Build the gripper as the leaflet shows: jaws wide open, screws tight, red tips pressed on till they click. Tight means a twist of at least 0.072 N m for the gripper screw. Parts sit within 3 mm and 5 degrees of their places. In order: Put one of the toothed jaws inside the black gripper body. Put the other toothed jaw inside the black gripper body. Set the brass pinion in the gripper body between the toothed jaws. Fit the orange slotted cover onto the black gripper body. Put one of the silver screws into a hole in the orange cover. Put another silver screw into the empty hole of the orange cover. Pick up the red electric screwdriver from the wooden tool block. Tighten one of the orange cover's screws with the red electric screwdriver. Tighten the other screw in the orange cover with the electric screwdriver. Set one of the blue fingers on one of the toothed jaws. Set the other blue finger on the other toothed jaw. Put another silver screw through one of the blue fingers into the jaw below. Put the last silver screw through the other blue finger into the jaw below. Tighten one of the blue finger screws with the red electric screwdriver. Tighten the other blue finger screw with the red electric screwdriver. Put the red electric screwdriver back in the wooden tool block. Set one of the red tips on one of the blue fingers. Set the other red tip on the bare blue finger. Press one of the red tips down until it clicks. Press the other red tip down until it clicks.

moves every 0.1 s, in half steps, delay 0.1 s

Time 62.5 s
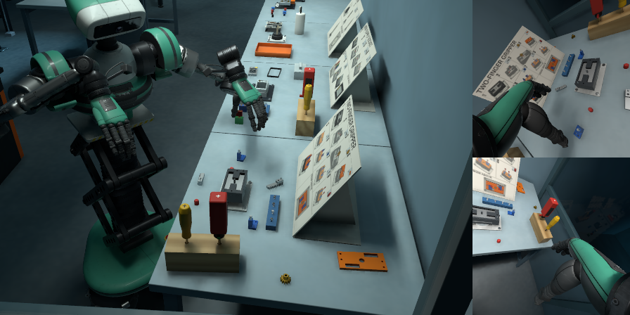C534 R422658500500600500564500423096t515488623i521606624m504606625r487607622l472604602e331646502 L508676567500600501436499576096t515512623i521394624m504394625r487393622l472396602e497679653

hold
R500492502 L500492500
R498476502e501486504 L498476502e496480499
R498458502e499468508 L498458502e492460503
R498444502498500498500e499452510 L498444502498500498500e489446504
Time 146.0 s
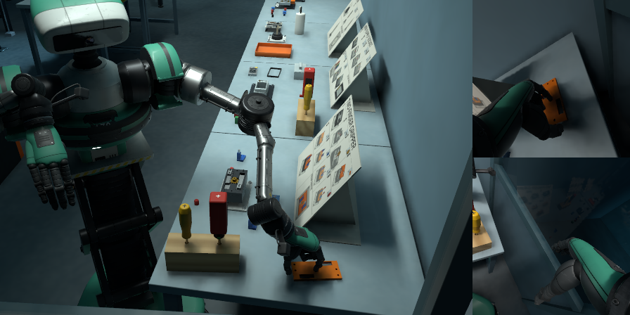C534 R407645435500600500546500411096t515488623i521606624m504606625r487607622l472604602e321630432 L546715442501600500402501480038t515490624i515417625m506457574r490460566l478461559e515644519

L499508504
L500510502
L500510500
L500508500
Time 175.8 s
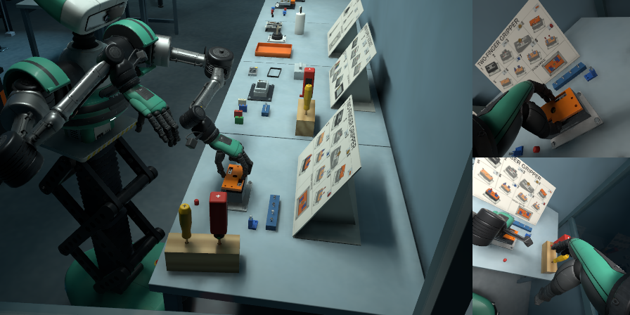C534 R449645493500600500591500458096t515488623i521606624m504606625r487607622l472604602e383629438 L499699522511599501402510516050t514485624i523421625m507419625r490458556l478462554e485643609

L501506504
L499506504
hold
L498508500
hold
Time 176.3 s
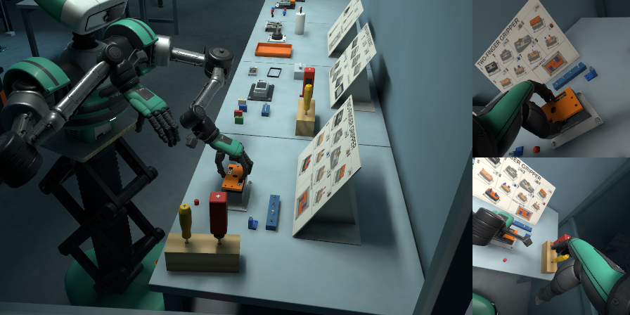C534 R449645493500600500591500458096t515488623i521606624m504606625r487607622l472604602e383629438 L499699523511599501402511516050t515485624i523421625m507419625r490458556l478462554e485643610

hold
hold
L499506504
L497504504
hold
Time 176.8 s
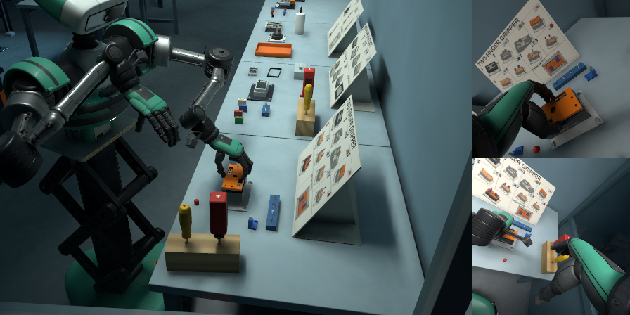C534 R449645493500600500591500458096t515488623i521606624m504606625r487607622l472604602e383629438 L499699523511599501402511516050t515484624i523421625m507419625r490458556l478462554e485643610

L496504501
L496504499
L498504498
L500504498
L500504498
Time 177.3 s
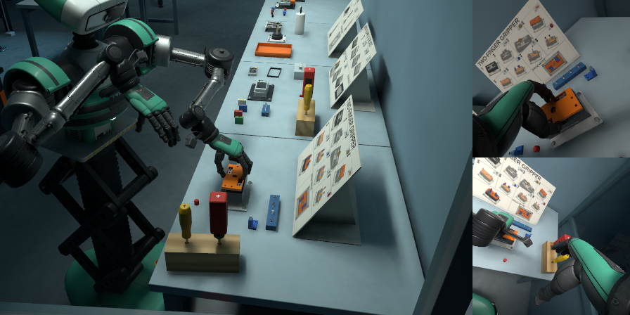C534 R449645493500600500591500458096t515488623i521606624m504606625r487607622l472604602e383629438 L499699523511599501402511516050t515484624i523421625m507418625r490458556l478462554e485643610

L502504498
L504504501
L504504503
L501506504
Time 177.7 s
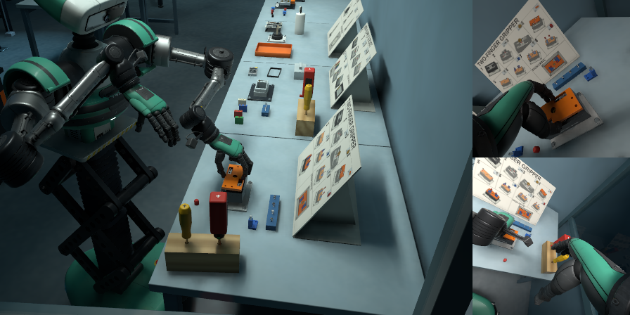C534 R449645493500600500591500458096t515488623i521606624m504606625r487607622l472604602e383629438 L499699522511599501402510516050t514485624i523421625m507419625r490458556l478462554e485643609

hold
L499506506
L497506504
hold
hold
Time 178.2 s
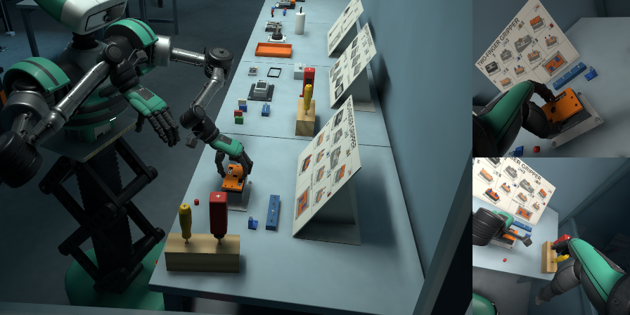C534 R449645493500600500591500458096t515488623i521606624m504606625r487607622l472604602e383629438 L499699523511599501402511516050t515484624i523421625m507419625r490458556l478462554e485643610

L498506500
hold
L500506500
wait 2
L500502502
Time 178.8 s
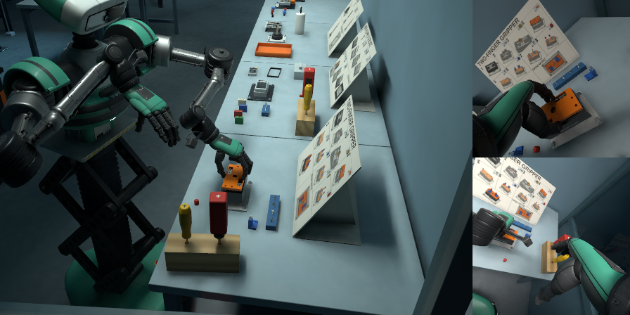C534 R449645493500600500591500458096t515488623i521606624m504606625r487607622l472604602e383629438 L499699523511599501402511516050t515484624i523421625m507419625r490458556l478462554e485643610

L500498502
L500496500
L498492500
hold
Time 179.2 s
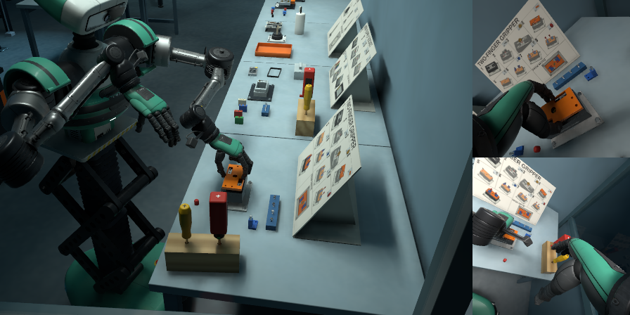C534 R449645493500600500591500458096t515488623i521606624m504606625r487607622l472604602e383629438 L499699523511599501402510516050t515485624i523421625m507419625r490458556l478462554e485643610

hold
hold
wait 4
L500504502
L498508502500498498500
